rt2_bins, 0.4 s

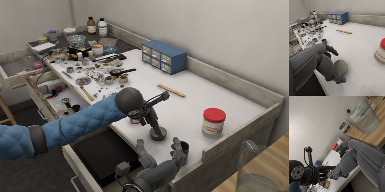R 531 160 115, 54 84 0, 84 -53 -13, 76, tips 17 0 123, 28 93 125, 6 93 125, -17 93 121. L 631 293 47, 37 -21 -90, -41 -91 4, 52, tips 17 0 124, 28 -93 125, 6 -44 75, -13 -41 66. Camera 207 -216 567, 51 68 -52, 80 -60 -1

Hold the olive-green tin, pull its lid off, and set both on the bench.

0 128 128 128 128 128 128 53 128 128 128 128 128 128 128 128 128 128 128 128 129 129 120 128 128 128 117 128 128 128 128 128 128 128 128 128 128 128 128
